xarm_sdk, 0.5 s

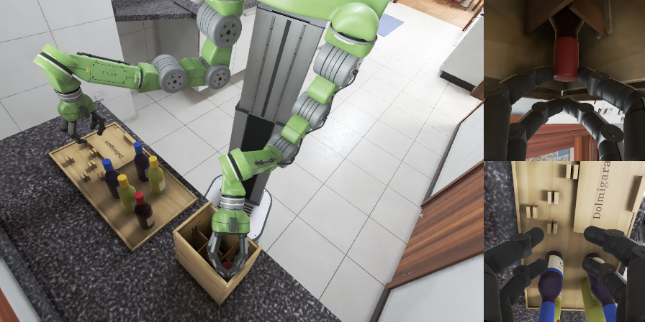R 464 -479 204, 0 0 -100, -96 28 0, 38, tips 19 -27 146, 18 27 147, -18 27 147, -18 -27 147. L 685 106 213, 71 28 -64, -37 93 -1, 18, tips 19 17 146, 18 -16 146, -18 -6 145, -18 4 145. Base. Camera 890 113 874, -63 -11 -77, -34 93 15
right.set_servo_cartesian([463.5, -478.7, 203.7, 179.8, 0.0, -106.2])
right.set_gripper_position(255)
right.move_thumb(18.7, -26.8, 146.4)
right.move_index(18.4, 27.0, 146.6)
right.move_middle(-18.4, 26.5, 147.0)
right.move_ring(-18.4, -26.9, 146.5)
left.set_servo_cartesian([684.7, 106.3, 213.1, -179.2, 50.0, -157.5])
left.set_gripper_position(119)
left.move_thumb(18.7, 17.4, 145.9)
left.move_index(18.4, -16.2, 145.9)
left.move_middle(-18.4, -5.8, 145.3)
left.move_ring(-18.4, 3.7, 145.2)
base.move(0.0, 0.0, 0.0)

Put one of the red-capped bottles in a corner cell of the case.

right.set_servo_cartesian([463.1, -478.8, 203.8, 179.8, 0.0, -106.2])
right.set_gripper_position(256)
right.move_thumb(18.7, -26.6, 146.8)
right.move_index(18.4, 27.1, 146.5)
right.move_middle(-18.4, 26.7, 147.0)
right.move_ring(-18.4, -27.2, 146.7)
left.set_servo_cartesian([684.2, 106.3, 210.8, -179.3, 49.9, -157.9])
left.set_gripper_position(36)
left.move_thumb(18.6, 20.9, 144.9)
left.move_index(18.9, -12.2, 142.4)
left.move_middle(-18.4, 25.1, 125.3)
left.move_ring(-18.4, -27.1, 124.3)
